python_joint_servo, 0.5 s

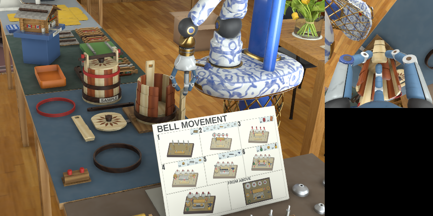R joints -75 27 -61 136 39 38 -18, 348 107 162, -1 -1 -100, 100 3 -1, 35, tips 0 -25 147, 22 13 147, -22 12 146. Torso joints 580. Base. Camera 1337 1449 899, -50 -75 -44, -84 53 4
arm.servo_j([-1.303, 0.466, -1.070, 2.373, 0.683, 0.665, -0.322])
arm.gripper.move(0.035)
arm.move_thumb(0.000, -0.025, 0.147)
arm.move_index(0.022, 0.013, 0.147)
arm.move_middle(-0.022, 0.012, 0.146)
torso.move(0.580)
base.move(0.000, 0.000, 0.000)

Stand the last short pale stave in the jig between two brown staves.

arm.servo_j([-1.276, 0.478, -1.040, 2.373, 0.704, 0.652, -0.345])
arm.gripper.move(0.032)
arm.move_thumb(0.000, -0.022, 0.147)
arm.move_index(0.019, 0.012, 0.147)
arm.move_middle(-0.020, 0.011, 0.146)
